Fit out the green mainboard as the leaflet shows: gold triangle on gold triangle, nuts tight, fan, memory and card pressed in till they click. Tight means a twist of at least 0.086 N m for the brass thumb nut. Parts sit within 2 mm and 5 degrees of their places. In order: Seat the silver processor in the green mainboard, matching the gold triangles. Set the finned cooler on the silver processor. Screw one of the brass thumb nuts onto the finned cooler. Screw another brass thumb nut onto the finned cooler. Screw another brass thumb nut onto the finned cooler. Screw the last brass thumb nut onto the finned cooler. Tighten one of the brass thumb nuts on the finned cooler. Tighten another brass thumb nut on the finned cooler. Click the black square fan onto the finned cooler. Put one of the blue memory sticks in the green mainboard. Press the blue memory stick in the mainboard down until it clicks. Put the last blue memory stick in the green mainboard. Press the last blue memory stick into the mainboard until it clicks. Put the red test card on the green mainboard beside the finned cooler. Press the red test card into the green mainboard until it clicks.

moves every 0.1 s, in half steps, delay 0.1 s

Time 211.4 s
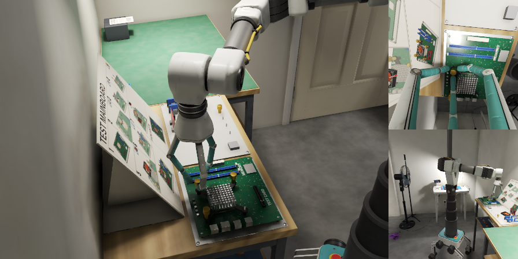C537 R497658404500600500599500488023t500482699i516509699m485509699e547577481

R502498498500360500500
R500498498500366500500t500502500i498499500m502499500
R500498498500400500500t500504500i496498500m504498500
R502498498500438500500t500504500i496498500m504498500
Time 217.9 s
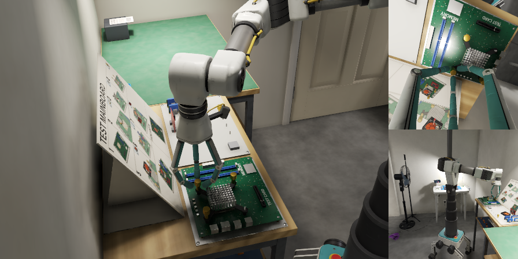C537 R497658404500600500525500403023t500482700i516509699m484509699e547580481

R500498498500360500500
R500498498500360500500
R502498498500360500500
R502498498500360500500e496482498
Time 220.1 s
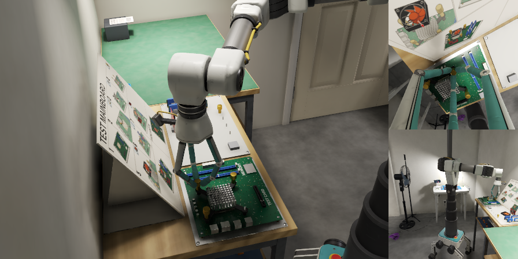C537 R497658404500600500584500555010t500489699i511506699m490506699e547575482

R502498498500642500500
R502498498500642500500
R502498498500642500500e500512496
R502498498500642500500
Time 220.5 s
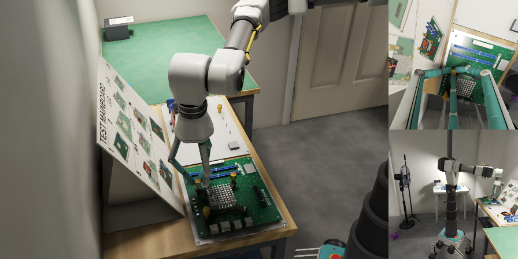C537 R497658404500600500599500486010t500489699i511506699m490506699e547576482

R502498498500644500500
R502498496500644500500
R502498496500642500500i485492494m514490494e502514498
R502498496500642500500
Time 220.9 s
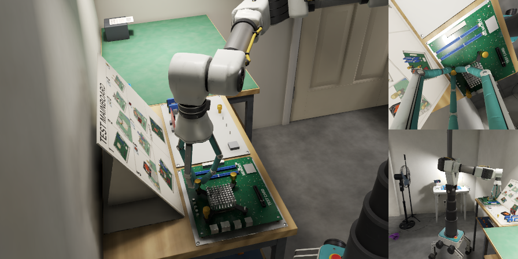C537 R497659404500600500557500418010t500489699i511506699m490506699e547579481

R502498496500642500500
R502498496500642500500
R502498496500642500500
R502498496500642500500e502518496
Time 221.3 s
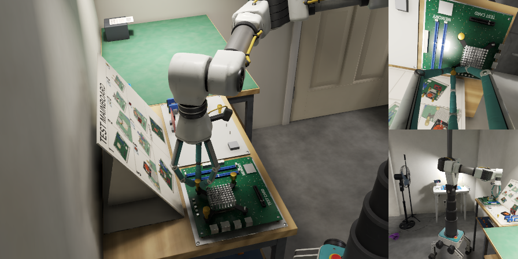C537 R497659404500600500479500402010t500489699i511506699m490505699e548582481

R500498496500642500500
R500498496500642500500
R500498496500644500500
R500498496500644500500e506524497
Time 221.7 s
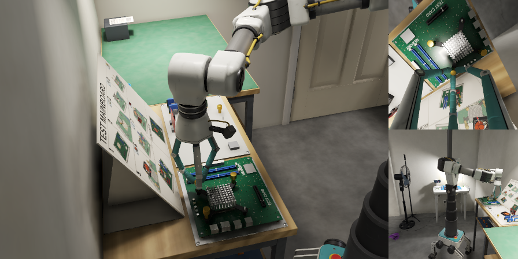C537 R497659404500600500409500457010t500489699i510506699m489505699e549586481

R500498496500642500500
R500498496500642500500
R500498498500642500500
R500498498502642502500
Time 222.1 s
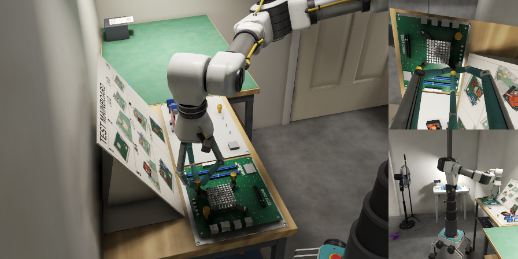C537 R497659404501600499407501537010t500489699i510506699m489505699e550591480

R500498498502642502500i487491494e509530491
R500498498502642500500
R500498498500644500500
R500498498500618500500e509528491
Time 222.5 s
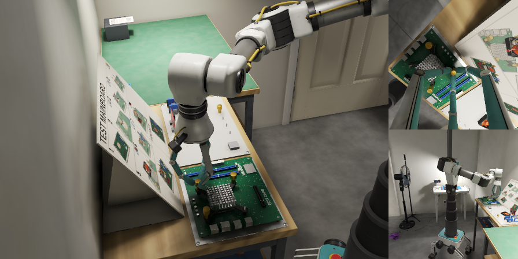C537 R497659404500600500464500593010t500489699i510506699m489505699e551597478

R502498498500574500500
hold
R502498498500510500500
hold
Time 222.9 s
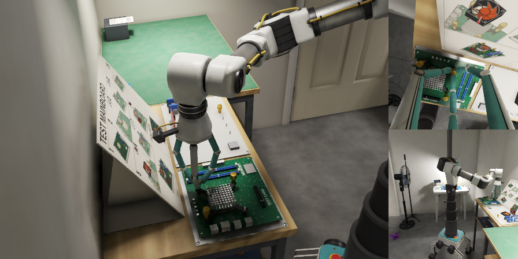C537 R497659404500600499505501600010t500489699i510506699m489505699e552599477

hold
R500498498502496500500t500509497i490493496m512493495
R500498498502490500500t500503499i497498499m504498499
R502498498500464500500t500499500i501500500m499500500
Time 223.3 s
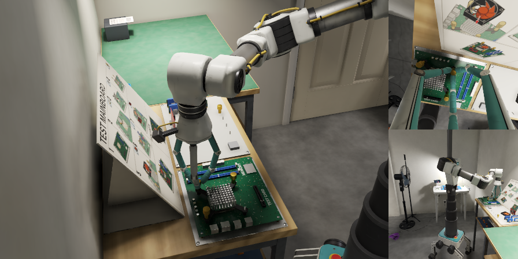C537 R497659404500600500506500600011t500489699i510506699m489506699e552599477

R502498498500436500500t500499500i501501500m499501500
R502498498500416500500t500498500i502501500m499501500
R500498498500406500500t500498500i502501500m498501500e491472509
R500498498500404500500t500495500i504502500m497502500
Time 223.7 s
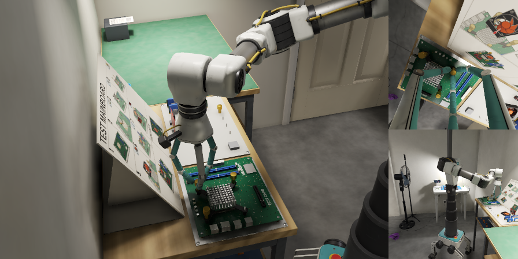C537 R497659404500600500471500596016t500486700i513508699m487506700e551597478

R500498498500404500500i503501500m497502500
R502500498500404500500m498502500
R502498498500408500500t500504500i498499500m504499500
R502498498500430500500t500505500i496498500m505498500
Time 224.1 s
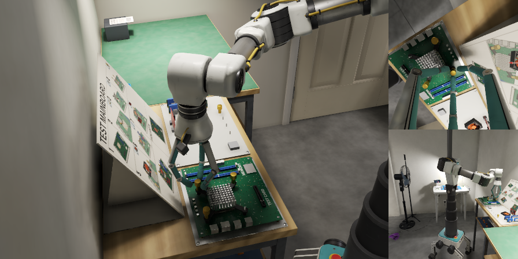C537 R497659404500600500420500561022t500483700i515509699m485508700e550592479

R502498498500454500500t500505500m505497500
Rt500505500i496498500m505497500
Rt500505500i496498501m501499500
Rt500500499i496498500
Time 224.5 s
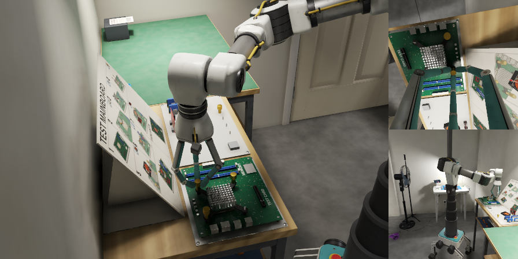C537 R497659404500600500410500543013t500488700i511507700m489506700e550591480

Rt500505498i495497498m508496497
R500500498500500500500t500509496i491494495m514492494
Rt500510496i490494495
Rt500510497
R500498498500524500500e500498500
R500498498500568500500
